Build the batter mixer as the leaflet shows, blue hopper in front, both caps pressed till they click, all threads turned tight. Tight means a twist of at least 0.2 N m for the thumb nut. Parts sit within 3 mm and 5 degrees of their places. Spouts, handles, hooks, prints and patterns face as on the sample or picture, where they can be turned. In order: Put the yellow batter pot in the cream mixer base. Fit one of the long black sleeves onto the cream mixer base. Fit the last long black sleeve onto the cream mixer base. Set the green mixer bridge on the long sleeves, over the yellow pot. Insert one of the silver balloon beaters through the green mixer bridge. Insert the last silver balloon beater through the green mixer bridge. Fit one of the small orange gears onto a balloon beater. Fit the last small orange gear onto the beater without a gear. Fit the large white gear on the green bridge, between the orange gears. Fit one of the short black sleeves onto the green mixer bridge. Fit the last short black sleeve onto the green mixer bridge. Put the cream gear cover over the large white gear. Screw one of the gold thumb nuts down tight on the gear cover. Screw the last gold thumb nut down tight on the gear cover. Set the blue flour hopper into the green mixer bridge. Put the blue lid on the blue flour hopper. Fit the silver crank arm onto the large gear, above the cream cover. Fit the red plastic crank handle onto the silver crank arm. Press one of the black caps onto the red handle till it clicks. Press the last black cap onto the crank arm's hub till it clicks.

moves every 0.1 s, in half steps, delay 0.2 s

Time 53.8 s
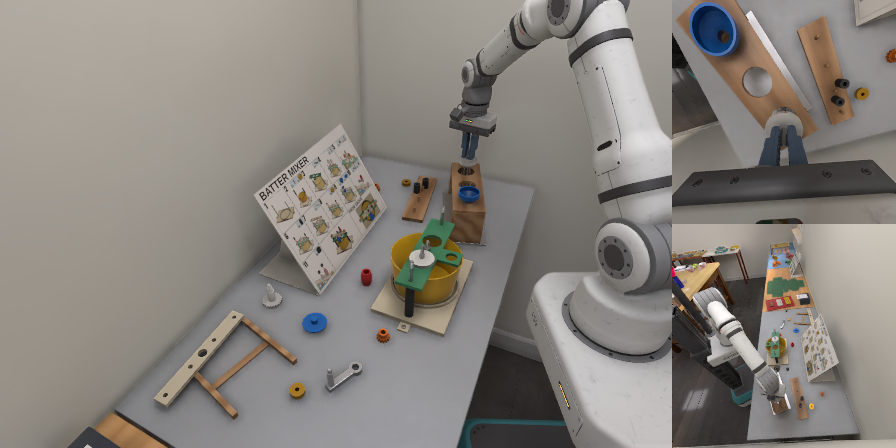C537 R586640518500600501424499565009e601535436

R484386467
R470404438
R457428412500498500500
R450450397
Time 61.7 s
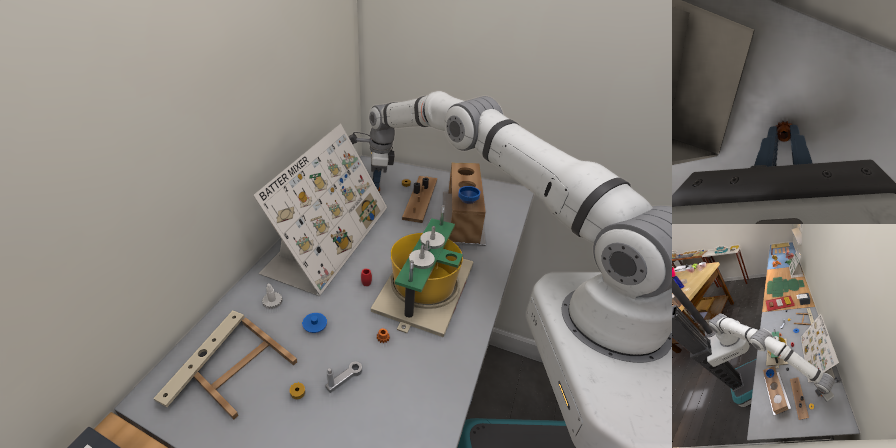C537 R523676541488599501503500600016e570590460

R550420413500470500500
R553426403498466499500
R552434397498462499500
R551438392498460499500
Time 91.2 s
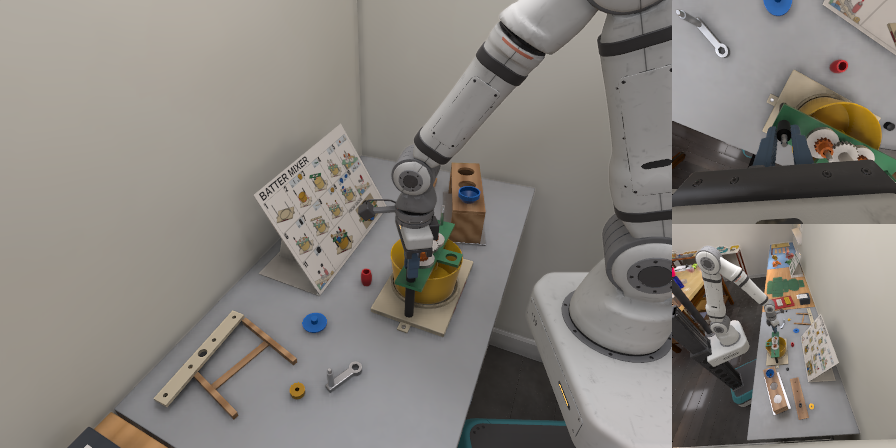C537 R531651408500600500493500600018e582518386

hold
hold
hold
hold
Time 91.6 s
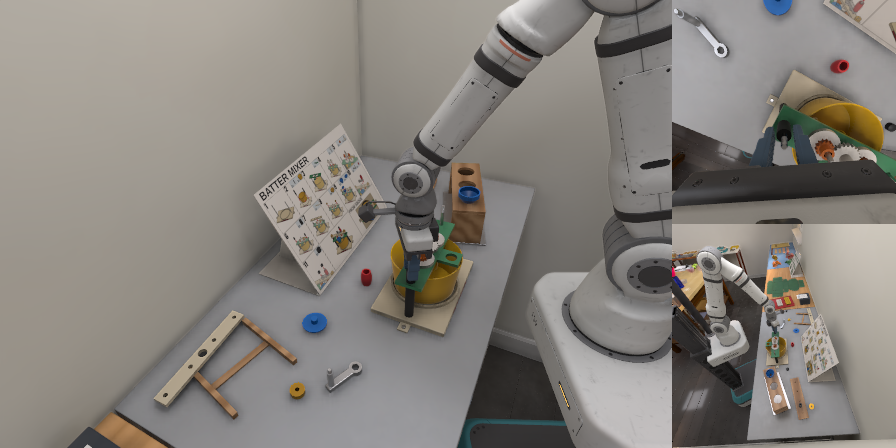C537 R531651408500600500493499600031e582518387

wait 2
R501468503
R503436509
R509412536
R515410566500502500500
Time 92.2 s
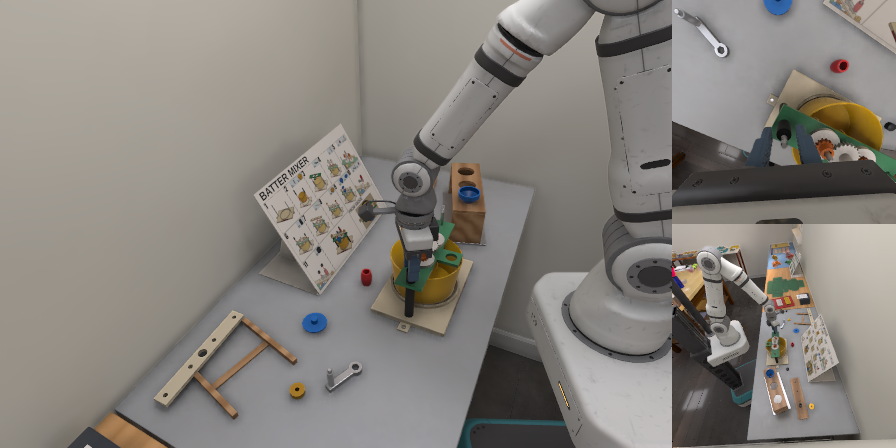C537 R531647409500600501493499600031e587516385

R520428597
R526454618500502500500
R529478630501502498500
R532494634501504498500
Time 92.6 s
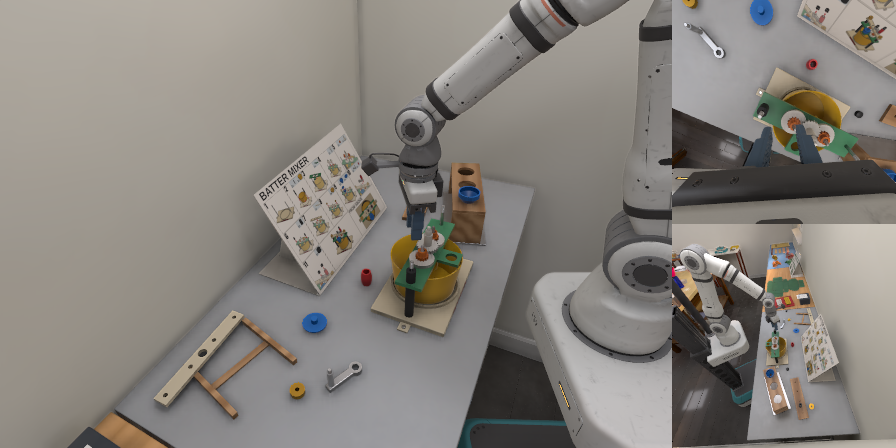C537 R535630424499600500494500600031e596514386

R532508634
R530516633
R531524631501502498500
R531530631501504498504
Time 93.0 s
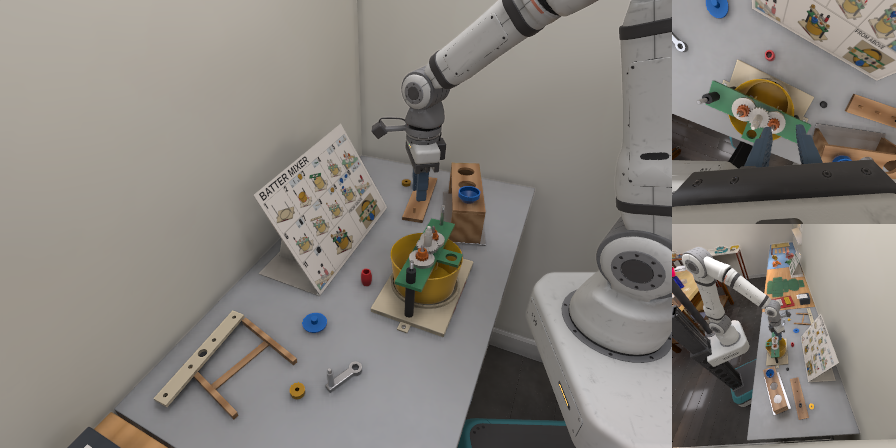C537 R542629456499600500496500600031e592517398

R529536630
R528540629502502501500
R529544627502502501500
R529548627
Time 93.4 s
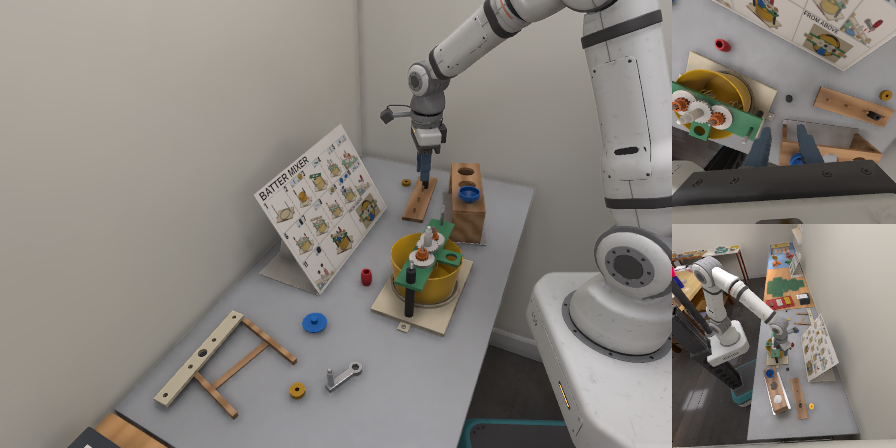C537 R548635480500600500498500600035e588525417

R528552624501502498500
R527558623501504498500
R526564620
R527570619502502501500
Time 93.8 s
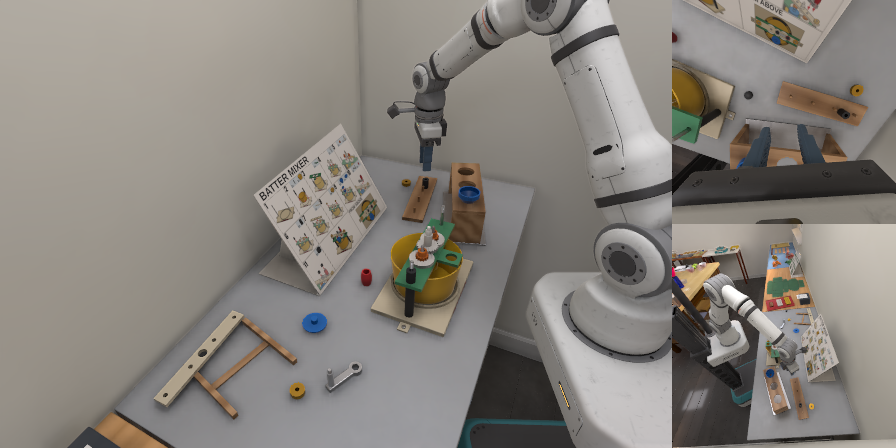C537 R555646509500600500500500600035e586539437

R526578610502502501500
R522584598503502499500
R514580568
R507568536
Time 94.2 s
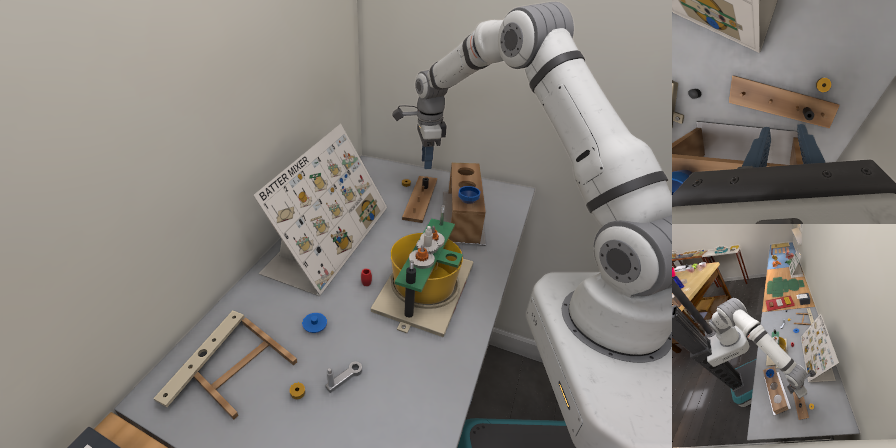C537 R560658530500600500501500600035e587560454

R501542513
hold
hold
hold
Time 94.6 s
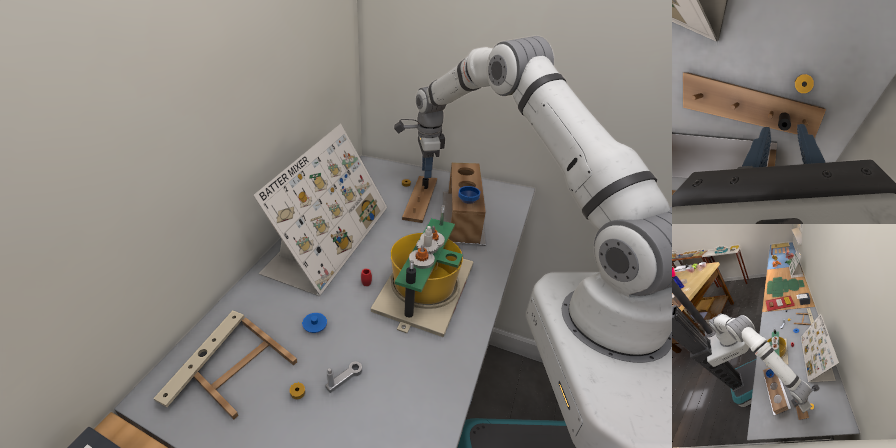C537 R562670538500600500501500600035e586568459

R498514499
R498526499
R500530500
R500524500500500500465
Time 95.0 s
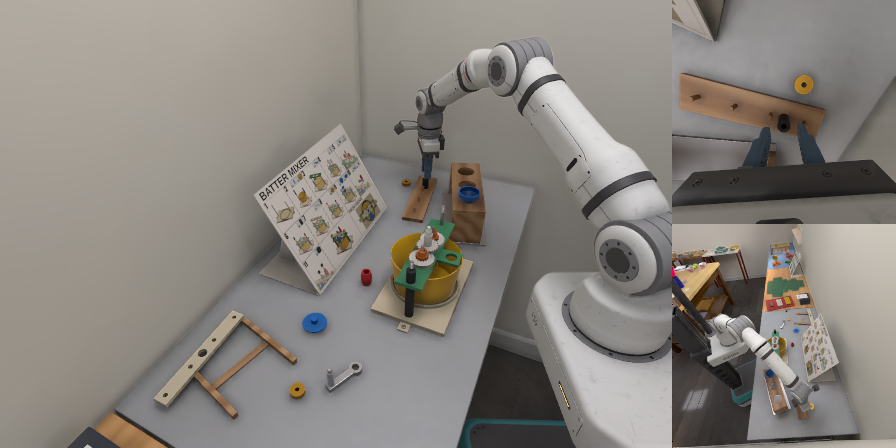C537 R562672537500600501501499600035e586570460

R500516500
hold
R500500500
hold
